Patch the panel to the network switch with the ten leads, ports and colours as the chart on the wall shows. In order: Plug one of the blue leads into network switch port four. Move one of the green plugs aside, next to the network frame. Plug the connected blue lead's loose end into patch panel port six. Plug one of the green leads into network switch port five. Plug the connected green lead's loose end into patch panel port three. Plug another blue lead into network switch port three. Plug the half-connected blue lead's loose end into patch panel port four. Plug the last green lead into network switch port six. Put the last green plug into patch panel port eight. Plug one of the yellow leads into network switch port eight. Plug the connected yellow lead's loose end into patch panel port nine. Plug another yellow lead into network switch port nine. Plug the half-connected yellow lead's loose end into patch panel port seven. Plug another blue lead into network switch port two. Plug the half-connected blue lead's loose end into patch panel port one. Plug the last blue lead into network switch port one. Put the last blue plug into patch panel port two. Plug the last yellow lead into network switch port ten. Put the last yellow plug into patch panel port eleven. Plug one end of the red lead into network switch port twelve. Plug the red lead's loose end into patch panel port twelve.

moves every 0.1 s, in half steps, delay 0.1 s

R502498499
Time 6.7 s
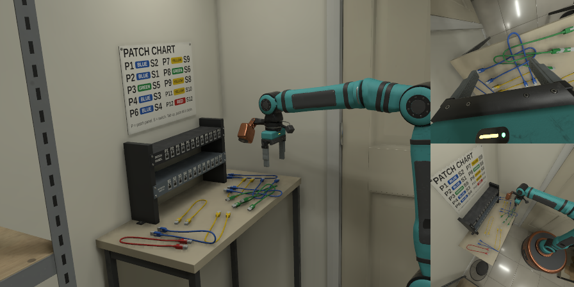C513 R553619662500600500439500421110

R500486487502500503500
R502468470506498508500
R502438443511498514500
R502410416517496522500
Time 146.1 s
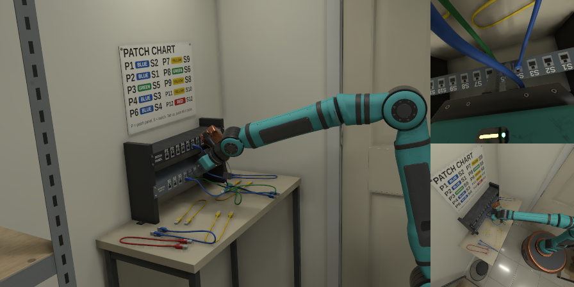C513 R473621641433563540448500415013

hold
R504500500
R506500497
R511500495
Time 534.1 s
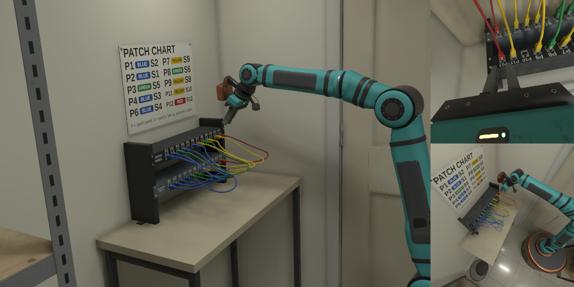C513 R507584686452583529448500415018

R488546507
hold
hold
hold
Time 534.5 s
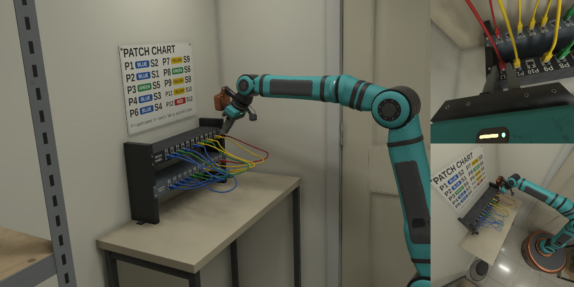C513 R505592687452583529448500415018

hold
R502498499
R500502500
R497504500
R494508502
R494508502
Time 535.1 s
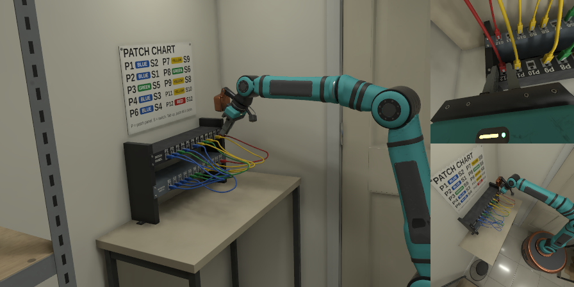C513 R504592687452583529448500415018

R494510502
R494508502
R496506501
hold
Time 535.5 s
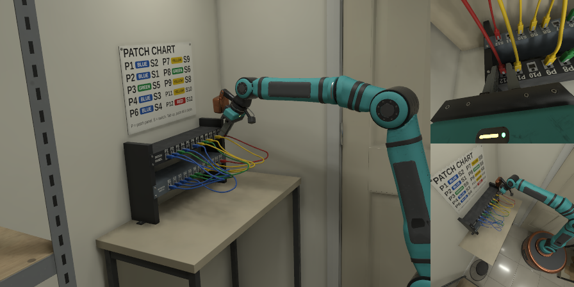C513 R503594688452583529448500415018

hold
R502498499
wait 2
R502498499500500500482
hold
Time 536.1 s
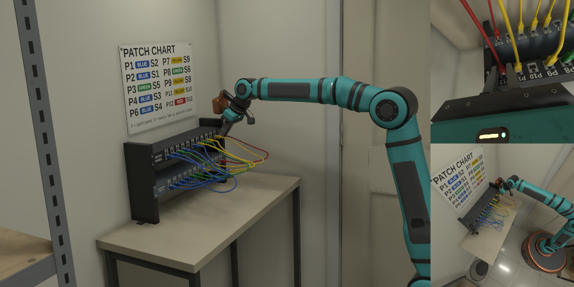C513 R503595688452583529448500415017

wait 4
R498498501
R497498502
R492498503
R489498506
